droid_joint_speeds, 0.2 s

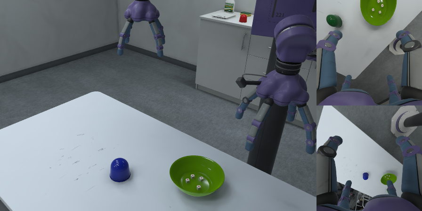R joints -6 110 105 -100 94 100, 474 -539 360, 0 0 -100, 40 92 0, 195, tips 0 -110 179, 109 0 179, 0 109 179, -109 0 179. L joints 64 -21 44 45 -140 136, 737 15 274, 0 0 -100, -40 -92 0, 195, tips 0 110 179, 110 0 179, 0 -110 179, -110 0 179. Camera 1504 11 742, -79 -36 -49, -43 90 1

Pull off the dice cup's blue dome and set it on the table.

[0.00, 0.00, 0.00, 0.00, 0.00, 0.00, 0.00, 0.000, 0.005, 0.000, -0.005, 0.000, 0.000, 0.000, -0.005, 0.000, 0.005, 0.000, 0.000, 0.00, 0.00, 0.00, 0.00, 0.00, 0.00, 0.00, 0.000, 0.000, 0.000, 0.000, 0.000, 0.000, 0.000, 0.000, 0.000, 0.000, 0.000, 0.000]
